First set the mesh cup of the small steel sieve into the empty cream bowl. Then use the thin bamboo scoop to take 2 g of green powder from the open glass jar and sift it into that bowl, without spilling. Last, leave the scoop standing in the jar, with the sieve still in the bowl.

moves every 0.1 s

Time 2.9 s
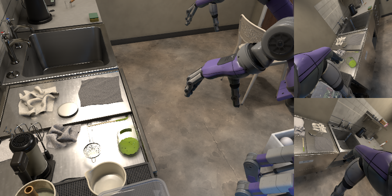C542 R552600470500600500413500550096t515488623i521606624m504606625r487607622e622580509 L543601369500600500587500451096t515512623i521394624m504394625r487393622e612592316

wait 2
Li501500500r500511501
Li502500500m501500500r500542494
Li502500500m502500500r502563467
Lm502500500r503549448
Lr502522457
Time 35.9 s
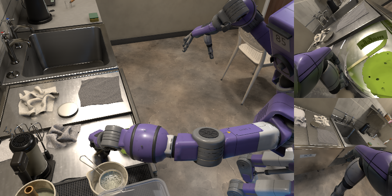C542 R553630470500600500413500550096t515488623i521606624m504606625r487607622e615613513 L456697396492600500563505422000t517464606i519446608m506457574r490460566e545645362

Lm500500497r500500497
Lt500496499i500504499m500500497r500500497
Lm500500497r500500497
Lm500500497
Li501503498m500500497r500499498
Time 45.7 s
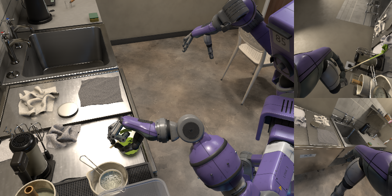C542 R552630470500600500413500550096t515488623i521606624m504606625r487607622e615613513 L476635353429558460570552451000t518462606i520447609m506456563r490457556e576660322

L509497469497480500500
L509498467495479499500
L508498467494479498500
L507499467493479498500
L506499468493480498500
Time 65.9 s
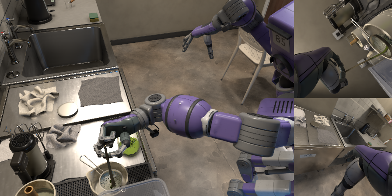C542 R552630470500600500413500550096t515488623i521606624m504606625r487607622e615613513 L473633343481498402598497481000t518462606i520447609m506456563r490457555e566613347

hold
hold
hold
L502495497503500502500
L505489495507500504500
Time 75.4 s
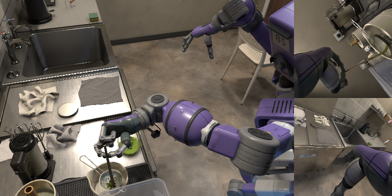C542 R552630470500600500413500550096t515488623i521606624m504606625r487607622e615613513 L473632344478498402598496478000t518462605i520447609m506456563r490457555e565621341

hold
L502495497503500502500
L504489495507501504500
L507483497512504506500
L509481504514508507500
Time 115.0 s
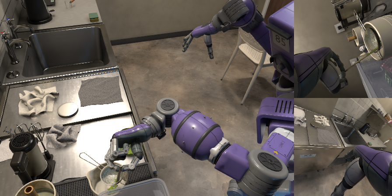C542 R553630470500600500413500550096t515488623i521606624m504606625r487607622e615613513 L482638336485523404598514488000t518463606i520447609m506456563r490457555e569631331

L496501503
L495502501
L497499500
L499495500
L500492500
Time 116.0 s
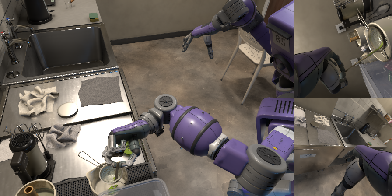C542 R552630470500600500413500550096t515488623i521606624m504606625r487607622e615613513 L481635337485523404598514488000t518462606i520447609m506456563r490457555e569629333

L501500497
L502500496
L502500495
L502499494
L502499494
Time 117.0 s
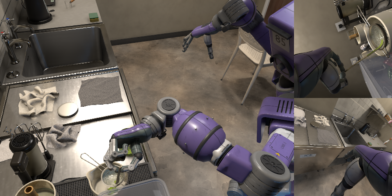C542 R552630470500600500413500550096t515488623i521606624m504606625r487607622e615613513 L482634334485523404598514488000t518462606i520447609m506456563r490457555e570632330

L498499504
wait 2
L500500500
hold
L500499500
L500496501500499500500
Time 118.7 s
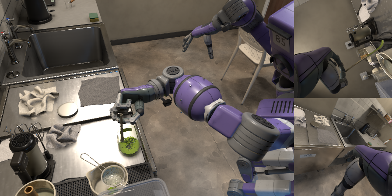C542 R552630470500600500413500550096t515488623i521606624m504606625r487607622e615613513 L481626370467519408594510468000t518462606i520447609m506456563r490457555e565615348

L503521539500512500500
L504527534500512500500
L504529528500510500500
L503531519500507500500
L502531509500504500500
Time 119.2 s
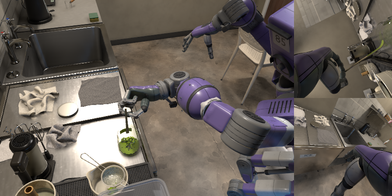C542 R553630470500600500413500550096t515488623i521606624m504606625r487607622e615613513 L482639387451518415587510451000t518462606i520447609m506456563r490457555e561616351

L501533503
L500533500
L500531498501500499500
L500527498
L501521497502500500500
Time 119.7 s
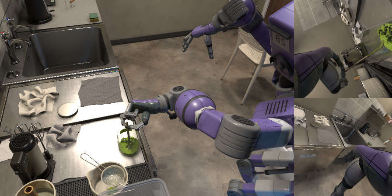C542 R552630470500600500413500550096t515488623i521606624m504606625r487607622e615613513 L482655387449519416586509450000t518462606i520447609m506456563r490457555e558621352

L501515497503500501500
L500511497504500500500
L500509497504500500500
L500507498503500500500
L500505499
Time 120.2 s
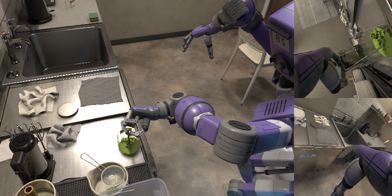C542 R552630470500600500413500550096t515488623i521606624m504606625r487607622e615613513 L483661386449524417586513451000t518462606i520447609m506456563r490457555e557624350

L500502500501500500500
hold
hold
L500500500
hold
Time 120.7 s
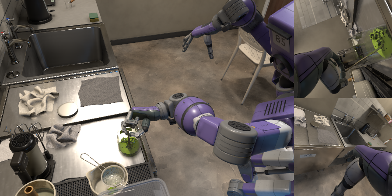C542 R552630470500600500413500550096t515488623i521606624m504606625r487607622e615613513 L483662386449524418586513451000t518462606i520447609m506456563r490457555e557624350

hold
hold
hold
hold
hold
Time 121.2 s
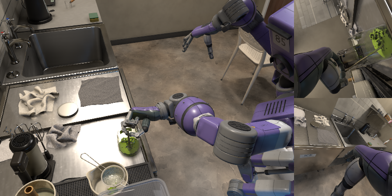C542 R552630470500600500413500550096t515488623i521606624m504606625r487607622e615613513 L483662386449524418586513451000t518462606i520447609m506456563r490457555e557624350

hold
Lt500498499i500505496
Lt500499500i500501500
Lt500501500i500499500
Lt500502500i500498500
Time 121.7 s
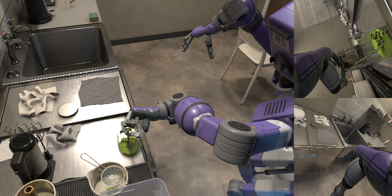C542 R552630470500600500413500550096t515488623i521606624m504606625r487607622e615613513 L483662386449524418586513451000t518463606i520447609m506456563r490457555e557624350

Lt500503501i500497500
Lt500505500i500493500m500501502r500501502
Lt499510500i498489499m500501506r500502506
Lt499513501i498485499r500503507
Lt497513501i497486499m500500506r500502506
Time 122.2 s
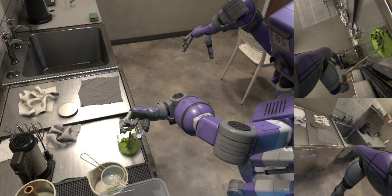C542 R552630470500600500413500550096t515488623i521606624m504606625r487607622e615613513 L483662386449524418586513451013t517474606i519434608m506457568r490459561e557624350

Lt499508500m500500505r500501504
Lt500503500m500500504r500500503
Lm500500503
hold
hold
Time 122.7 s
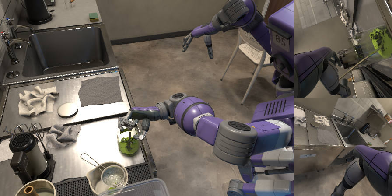C542 R552630470500600500413500550096t515488623i521606624m504606625r487607622e615613513 L483662386449524418586513451025t517481607i517425608m506457574r490460566e557624350

Lt500500499
hold
hold
hold
hold
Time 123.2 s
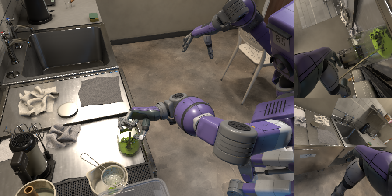C542 R552630470500600500413500550096t515488623i521606624m504606625r487607622e615613513 L483662386449524418586513451025t517481606i517425608m506457574r490460566e557624350

hold
L501500501
L502499503
L504498507
L507497511
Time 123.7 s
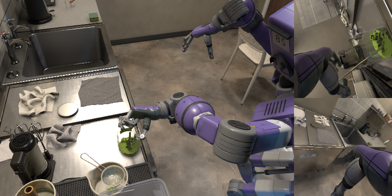C542 R552630470500600500413500550096t515488623i521606624m504606625r487607622e615613513 L483661387449524418586513451025t517481606i517425608m506457574r490460566e557624351

L509495514
L510491517
L511485518
L511477517
L510469517
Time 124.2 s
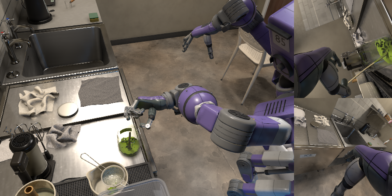C542 R552630470500600500413500550096t515488623i521606624m504606625r487607622e615613513 L489655395449524418586513451025t517481606i517425608m506457574r490460566e556619356

L510463517
L509462516
L509463515
L508469513
L506478509
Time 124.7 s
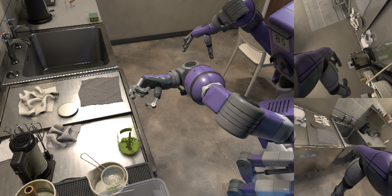C542 R553630470500600500413500550096t515488623i521606624m504606625r487607622e615613513 L493637403449524418586513451025t517481606i517425608m506457574r490460566e560610361

L503487505
hold
L500498500
hold
hold
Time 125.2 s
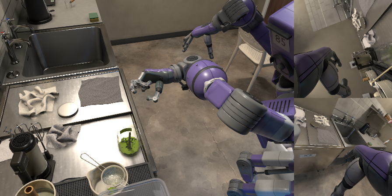C542 R552630470500600500413500550096t515488623i521606624m504606625r487607622e615613513 L494634404449524418586513451025t517481606i517425608m506457574r490460566e561609362

hold
hold
hold
hold
hold
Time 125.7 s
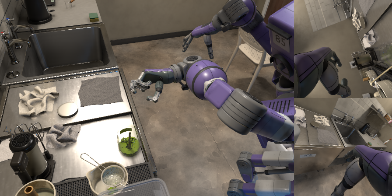C542 R552630470500600500413500550096t515488623i521606624m504606625r487607622e615613513 L494634404449524418586513451025t517481606i517425608m506457574r490460566e561609362

hold
hold
hold
hold
hold
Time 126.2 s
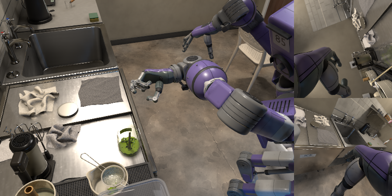C542 R552630470500600500413500550096t515488623i521606624m504606625r487607622e615613513 L494634404449524418586513451025t517481606i517425608m506457574r490460566e561609362

hold
hold
hold
hold
hold
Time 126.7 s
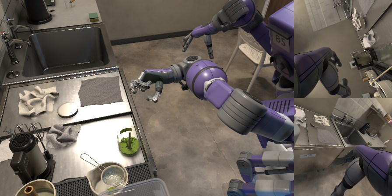C542 R552630470500600500413500550096t515488623i521606624m504606625r487607622e615613513 L494634404449524418586513451025t517481606i517425608m506457574r490460566e561609362

hold
hold
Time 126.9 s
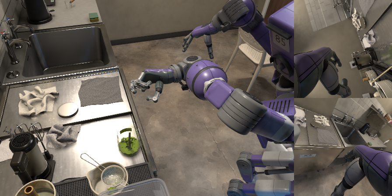C542 R552630470500600500413500550096t515488623i521606624m504606625r487607622e615613513 L494634404449524418586513451025t517481606i517425608m506457574r490460566e561609362

hold
hold
hold
hold
hold
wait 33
done
